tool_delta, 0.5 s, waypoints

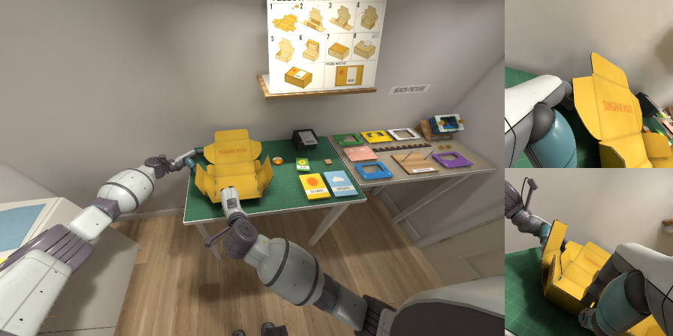R -100 638 376, -11 85 51, -16 -53 83, 0, tips 22 47 152, 29 65 154, 6 65 153. L -226 654 599, 93 33 -17, -17 -4 -99, 119, tips 21 29 142, 30 -144 144, 5 -145 145. Base. Head -9 49. Camera 687, 0 75 66, 100 0 0

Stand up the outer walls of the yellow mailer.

R501522502544500499501t503520492i500483493m500496498 L504532515502500502500t500500500i500500500m500500500 E500500
